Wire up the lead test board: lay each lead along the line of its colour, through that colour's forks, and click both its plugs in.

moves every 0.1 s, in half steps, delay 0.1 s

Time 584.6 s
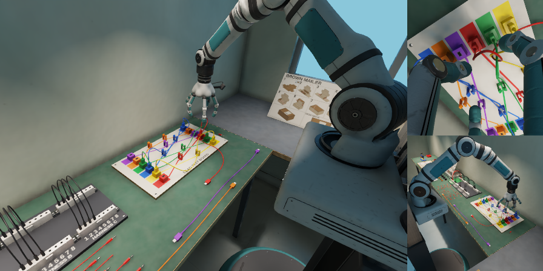C532 R503608473500600500449500414094t500480647i556482651m550569647r465548650l390464630e549485404

Ri513496498m493489503r492511498
Ri513496498m493489502r492511497
R503498494500502500500i512496497m492489501r492511497
R505500474500516500500i512496496m492489501r493511496
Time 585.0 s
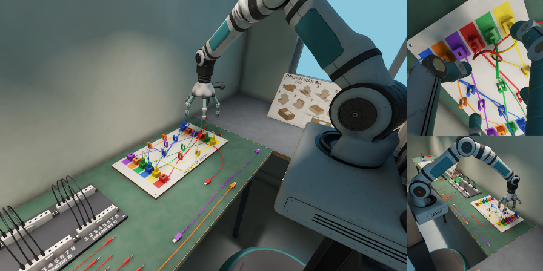C532 R503608473500600500449500414095t500480646i571477649m541556650r455561649l390464630e549485404

R507504450500534500500i512496496m492489500r493510496
R509506431502548500500i512496495m492490500r493510495
R511506417502556500500i512496495m492490499r493510495
R511506413500558500500i512496494m493490499r493510494
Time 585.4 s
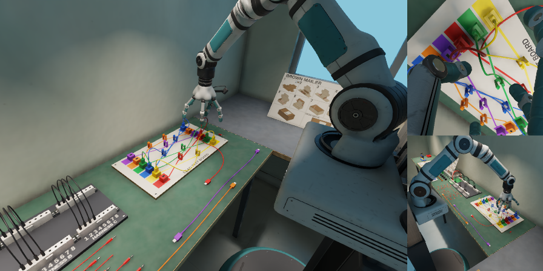C532 R504610464500600501431501428094t500479647i586472645m532543651r447574644l390464630e549481400

R511506413500560500500i512496494m494491499r493510494
R511506413500560498500i511496493m494492499r493509493
R511506413500560498500i511497493m495493499r494508493
R511508415500560500500i511497492m495493499r495507494
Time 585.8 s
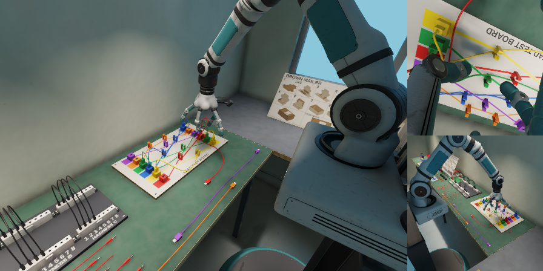C532 R506611444501600501406502465095t500479647i600467638m524533650r438585637l390464630e550473391

R513508415500560500500m495493499r497504497
R513510417498560500500i505498496m495493499r498503498
R512514419498560500500m495493499r498503498
R512524423498560498500m495493498r498503498
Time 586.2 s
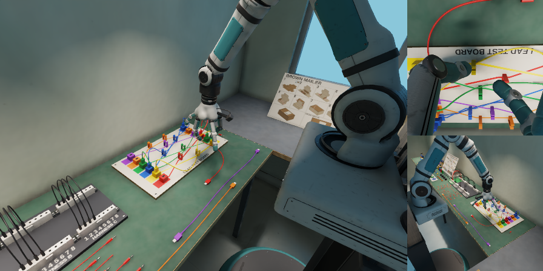C532 R508613426502600501401502510093t500479647i610464630m518525649r434592632l390464630e550468383

R514532427498562498500m495494498r498503498
R515540429498562500500
R515544431500560500500
R513554437500554500500
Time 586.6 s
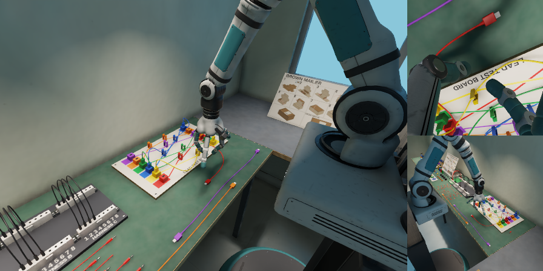C532 R511620409503600499416503554090t500479647i611464630m512518647r431595629l390464630e547468379

R511562449498548500500
R507562471498532500500
R505552490500514500500
R504530500
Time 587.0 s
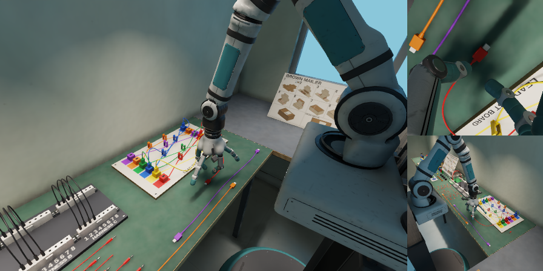C532 R513633398504600498439504579090t500479647i611464630m512517647r431595629l390464630e538475381

hold
R502498500
hold
R502502500
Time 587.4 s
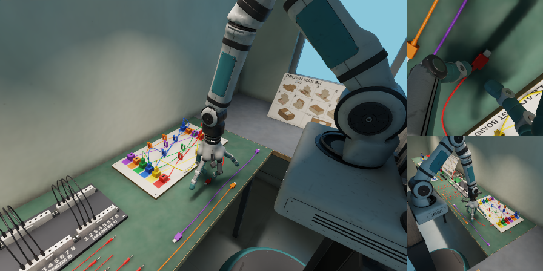C532 R513637398504600498440504580090t500479647i611464630m512517647r431595629l390464630e536477382

R500520500
R500538500498502500500
R500538500
R502528500
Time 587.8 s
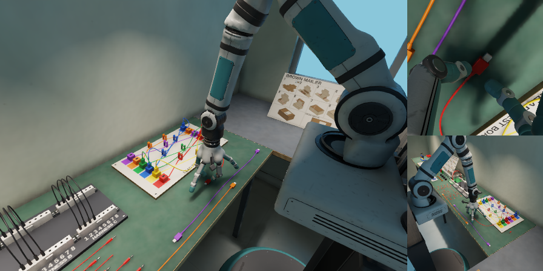C532 R513642398504600497441504580090t500479647i611464630m512517647r431595629l390464630e533481384

R504514500
R502502500
Rm501501501
Rm501501502
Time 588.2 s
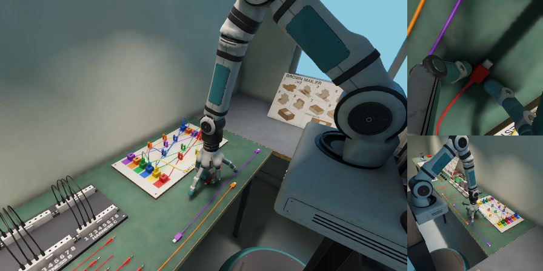C532 R513646398504600497441504581089t500479647i611464630m511516646r431595629l390464630e531484386

Rt500504500m497495500
hold
R504502500500500500500m497495500
R502500500m497495500
Rt500502500m497495500
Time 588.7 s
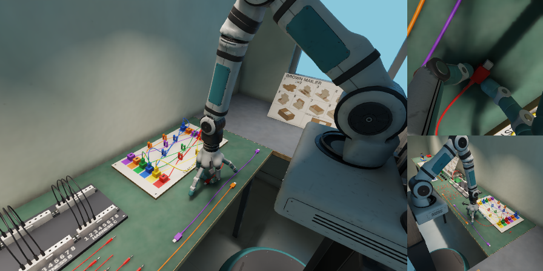C532 R513646398503600497441504581084t500483647i611464630m509512646r431595629l390464630e531484386

Rt500503500
Rt500505499m497495499
Rt500506497
Rt500507496m497496498
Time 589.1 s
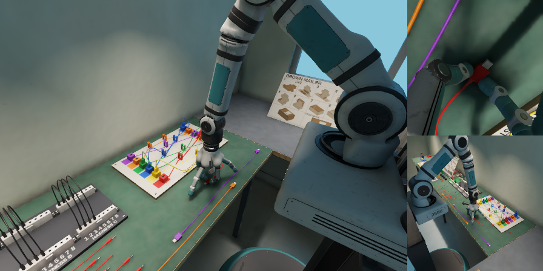C532 R512645398503600497441504581082t500483648i611464630m507510648r431595629l390464630e531484386

Rt500507495m498496497
Rt500507494m499498498
Rt500507494m500499498
R504502500t500506496m500498498
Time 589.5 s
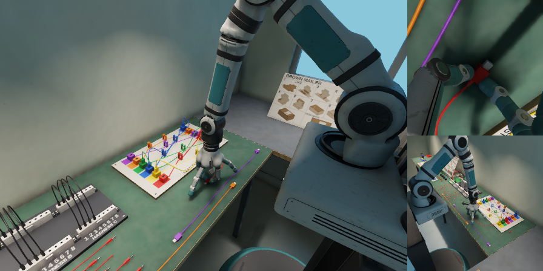C532 R512646398503600497441504581082t500485645i611464630m507511647r431595629l390464630e531484386

Rt500505499m500497498
Rt500505501m499495498
R502498500t500506500m498493498
R502496500
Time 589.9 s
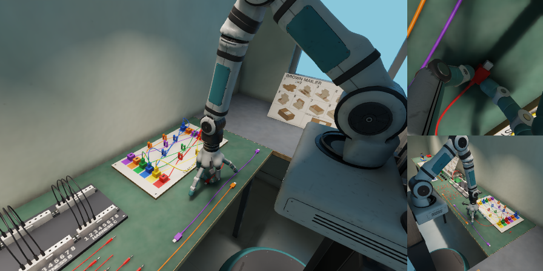C532 R513646398503600497441504581082t500485647i611464630m508512647r431595629l390464630e531484386

R502492500
R502488500
R502482500t500497500m498497498
R502476500t500495499m496494497
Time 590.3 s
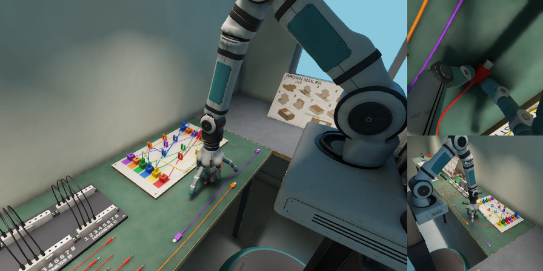C532 R513644398504600497441504581082t500486647i611464630m509512648r431595629l390464630e532483385

R502470500t500494499m495492495
R502464500t500497498m494491495
R502462500t500501499
R502464500t500507499m498496498
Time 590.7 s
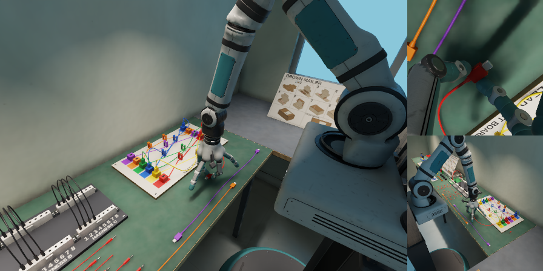C532 R513637398503600497441504581083t500478646i611464630m505507645r431595629l390464630e535478383

R502478500
hold
R500498500
hold
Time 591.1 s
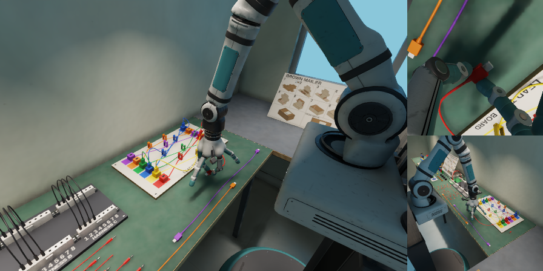C532 R513633398504600497441504581082t500481647i611464630m505509646r431595629l390464630e538475381

R502498500
hold
R504500502
hold
hold
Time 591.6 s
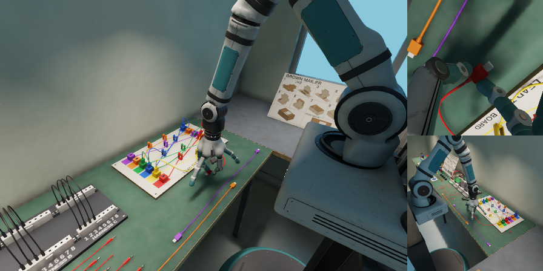C532 R513634398504600497441504581082t500481647i611464630m505509646r431595629l390464630e538475381

hold
R502516500
R500536500
R500542500
R502536498
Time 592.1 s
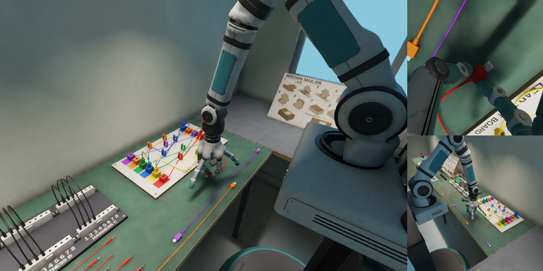C532 R513638398504600497441504581082t500481647i611464630m505509646r431595629l390464630e536478383

R502528498
R502520500
R502510500
hold
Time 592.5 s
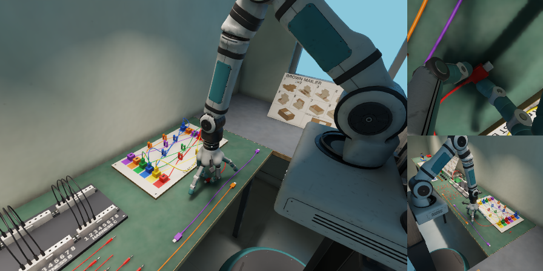C532 R513644398504600497441504581082t500481647i611464630m505509646r431595629l390464630e532483385

hold
Rt500492500m503504501
Rt500493499
Rt500493498m503504500
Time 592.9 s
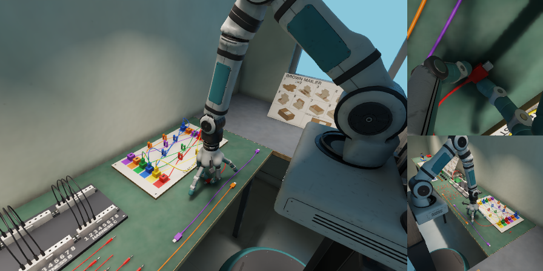C532 R513645398504600497441504581085t500478647i611464630m506510646r431595629l390464630e531483385

Rt500497499m503504500
Rt500500501m504504500
Rt500502501m504504500
Rm504504500
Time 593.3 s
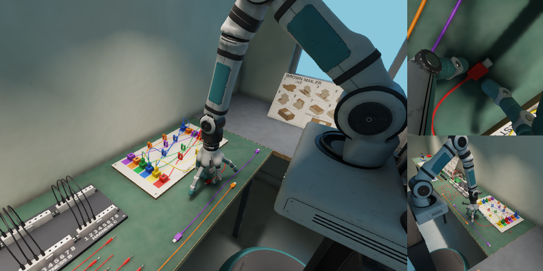C532 R513645398504600497441504581092t500474647i611464630m510515646r431595629l390464630e531483385

Rm504505501
hold
hold
R500468504m501501500
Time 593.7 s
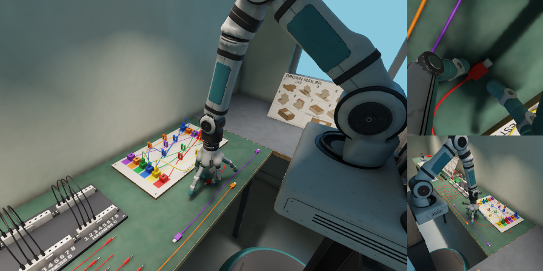C532 R513645398504600497441504581095t500475647i611464630m514519647r431595629l390464630e531483385

R497438512500502500500
R491418529502506502500
R483414546502508502500
R478416560500508500500
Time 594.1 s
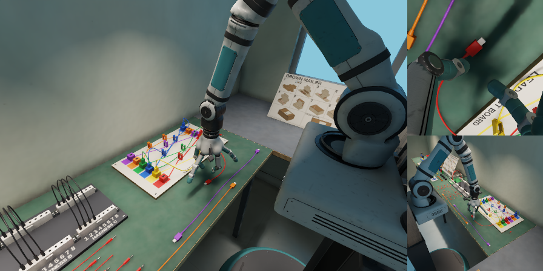C532 R511631403502600498443503582095t500475647i611464630m514520647r431595629l390464630e538475382

R473426570500510500500
R467446581502510502500
R462466591502510502500
R462480597502510502500
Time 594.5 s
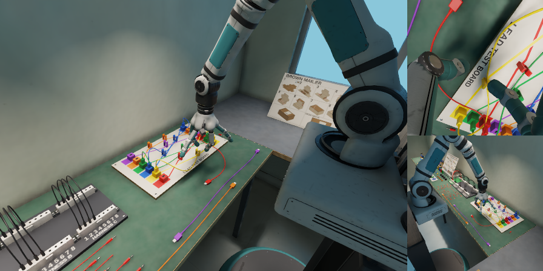C532 R504617419501600498449502586095t500475647i611464630m514520647r431595629l390464630e546470382

R462490599502510502500
R462498599502508502500
R464502593502508500500
R472506577504506500500
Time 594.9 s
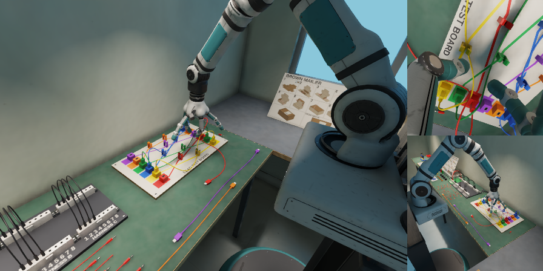C532 R495616441500600499455501589095t500475647i611464630m514520647r431595629l390464630e544477391

R480508556
R489506529502502502500
hold
hold
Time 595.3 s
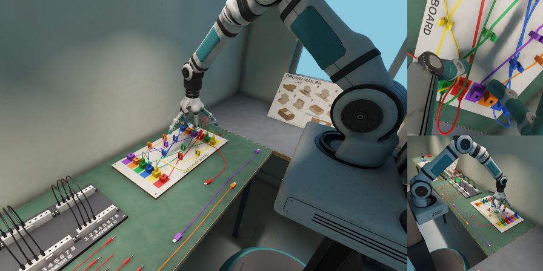C532 R491617451500600500458500591095t500475647i611464630m514520647r431595629l390464630e541484397

hold
hold
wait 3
R500498498
hold
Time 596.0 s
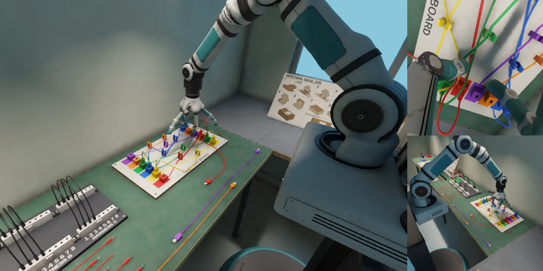C532 R491617451500600500458500591095t500475647i611464630m514520647r431595629l390464630e541484397

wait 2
Rl509503507
Rl511504508
Rl511504508
Rl511504507
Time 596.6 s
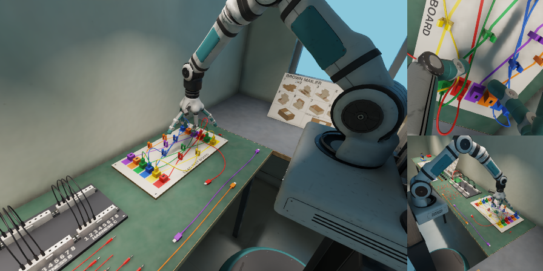C532 R490617451500600500458500591095t500475647i611464630m514520647r431595629l396466635e541484397

Rl512504506
Rl512504506
Rl512504505
Rl512504505
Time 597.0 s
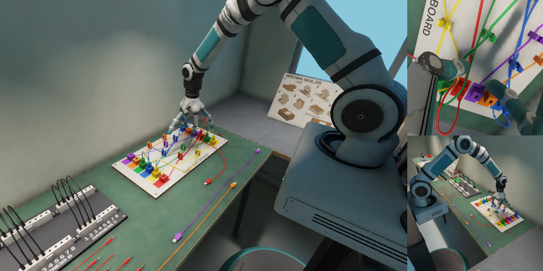C532 R490617451500600500458500591095t500475647i611464630m514520647r431595629l409471643e541484397

Rl512504504
Rl512504504
Rl512504503
Rl513504502
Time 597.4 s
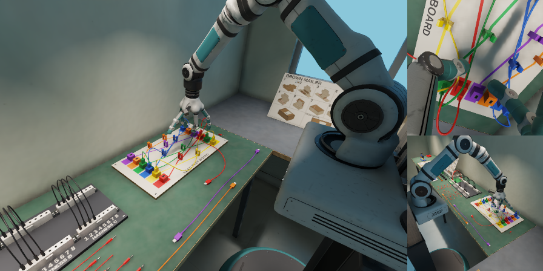C532 R490617451500600500458500591095t500475647i611464630m514520647r431595629l423475648e541484397

Rl500500499
Rl513504501
Rl513504501
hold
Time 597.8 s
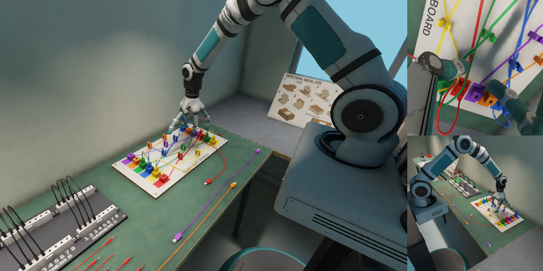C532 R490617451500600500458500591095t500475647i611464630m514520647r431595629l433478649e541484397

Rl512504500
Rl512504499
Rl512504499
Rl511504499
